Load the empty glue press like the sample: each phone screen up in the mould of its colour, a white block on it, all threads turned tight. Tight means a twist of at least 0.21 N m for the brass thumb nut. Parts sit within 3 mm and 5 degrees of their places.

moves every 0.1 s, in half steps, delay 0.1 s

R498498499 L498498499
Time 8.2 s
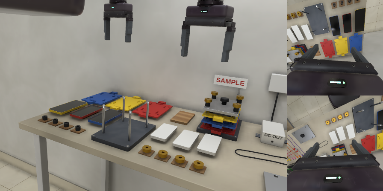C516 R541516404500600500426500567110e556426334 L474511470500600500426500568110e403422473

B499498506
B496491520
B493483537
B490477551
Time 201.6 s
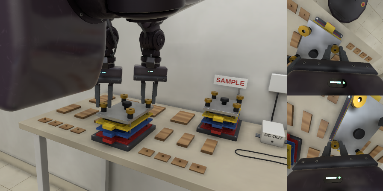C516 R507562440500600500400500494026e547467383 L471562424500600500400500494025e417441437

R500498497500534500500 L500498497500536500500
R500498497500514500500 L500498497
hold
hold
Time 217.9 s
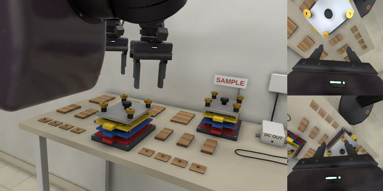C516 R508539410500600500406500466070e558447359 L469539454500600500406500465080e401439437

R543478492 L454478505
R529486494 L469486504
R515494496 L484492501
L496496499
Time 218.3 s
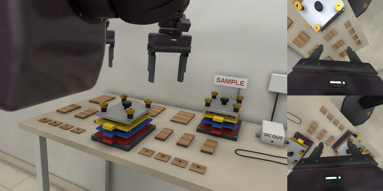C516 R518534409499600500406500466080e560445350 L459534456500600500406500465080e391436435

hold
hold
hold
hold
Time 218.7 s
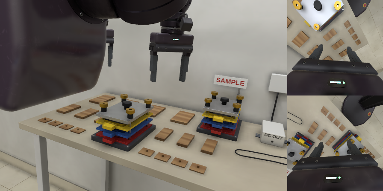C516 R519534409500600500406500466080e561445350 L458534456500600500406500465080e390436435

hold
hold
hold
hold
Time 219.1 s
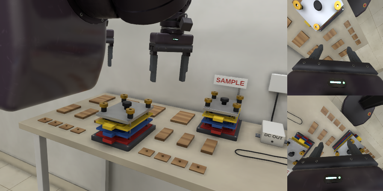C516 R519534409500600500406500466080e561445350 L458534456500600500406500465080e390436435

done
